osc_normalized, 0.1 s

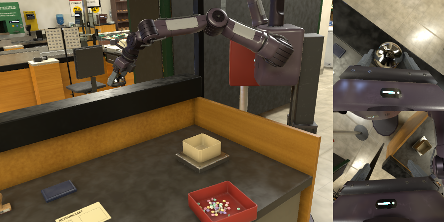R 306 37 585, 0 0 -100, 0 100 0, 110. L 773 326 325, 56 -13 -82, -22 -98 0, 84. Camera 315 1538 632, 18 -92 -34, -98 -17 -5

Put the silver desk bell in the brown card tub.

[0.000, 0.000, 0.000, 0.000, 0.000, 0.000, -1.00, -0.009, 0.004, -0.003, 0.000, 0.000, 0.000, -0.34]
